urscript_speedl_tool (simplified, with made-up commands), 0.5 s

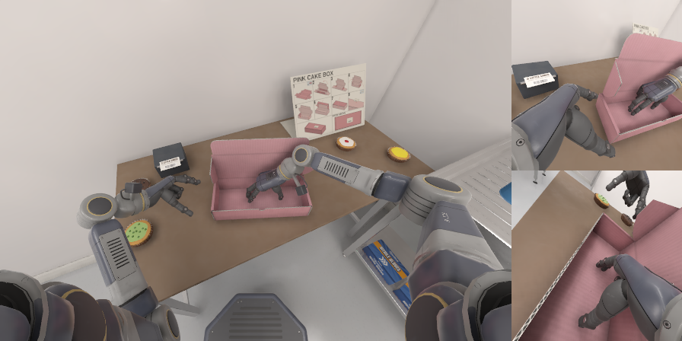R 36 615 378, -3 100 -2, -100 -3 -5, 96, tips 15 -12 122, 24 106 124, 6 106 125, -10 40 66, -21 39 60. L -201 513 322, 74 67 3, 4 0 -100, 96, tips 15 12 123, 23 -102 126, 6 -106 125, -10 -40 67, -22 -39 59. Base. Head 0 50. Camera 630, 0 77 64, 100 0 0

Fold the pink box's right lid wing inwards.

right: speedl(in_tool([-0.001, 0.001, -0.032, 0.00, 0.00, 0.00]), a=5)
right: rq_move(15)
right: set_thumb([0.000, 0.000, 0.000])
right: set_index([0.000, 0.000, 0.000])
right: set_middle([0.000, 0.000, 0.000])
right: set_ring([0.000, 0.000, 0.000])
right: set_little([0.000, 0.000, 0.000])
left: speedl(in_tool([0.025, 0.029, -0.006, -0.25, -0.20, 0.30]), a=5)
left: rq_move(0)
left: set_thumb([0.000, 0.000, 0.000])
left: set_index([0.000, 0.000, 0.000])
left: set_middle([0.000, 0.000, 0.000])
left: set_ring([0.000, 0.000, 0.000])
left: set_little([0.000, 0.000, 0.000])
set_base([0.000, 0.000, 0.000])
set_head([0.00, 0.00])
